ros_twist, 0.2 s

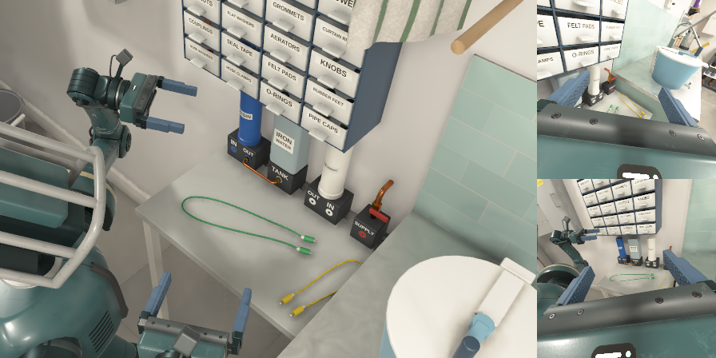R 313 -132 454, 32 94 -7, 95 -32 4, 110. L 289 336 408, 96 -24 -11, -24 -97 -2, 110. Base. Camera 304 -571 1149, 13 68 -72, 99 -12 7

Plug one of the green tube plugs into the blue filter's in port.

right_twist: {linear: {x: 0.000, y: 0.000, z: 0.000}, angular: {x: 0.00, y: 0.00, z: 0.00}}
right_gripper: {position: 0.110}
left_twist: {linear: {x: 0.000, y: 0.000, z: 0.000}, angular: {x: 0.00, y: 0.00, z: 0.00}}
left_gripper: {position: 0.110}
cmd_vel: {linear: {x: 0.025, y: 0.065}, angular: {z: -0.11}}
